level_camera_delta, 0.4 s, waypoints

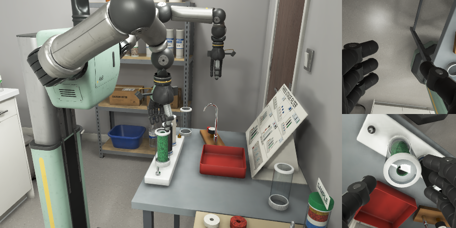R -29 378 932, -1 100 4, -45 -4 89, 65, tips 0 -37 144, 23 37 146, 0 45 147, -23 40 147. L 247 326 1502, 0 100 -1, -9 -1 -100, 52, tips 0 36 145, 23 -33 147, 0 -34 146, -23 -34 146. Base. Camera 1429, 0 34 94, 100 0 0

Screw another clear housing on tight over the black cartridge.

R499491500500500500502t500496500i500503501m500498500r500500500 L500500500500500500501t500501500i500500500m500500500r500500500 B500500500
